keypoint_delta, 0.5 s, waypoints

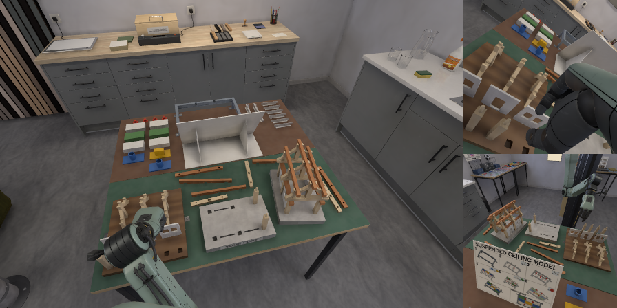R -256 706 325, 1 100 3, -13 -3 99, 14, tips 19 33 148, 21 79 150, 8 52 90, -14 48 80. Base. Head 44 45. Camera 863, 0 71 70, 100 0 0

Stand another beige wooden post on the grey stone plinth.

R469556493497500502499500494t500499500i500500500m500500499r500500499 B500500499
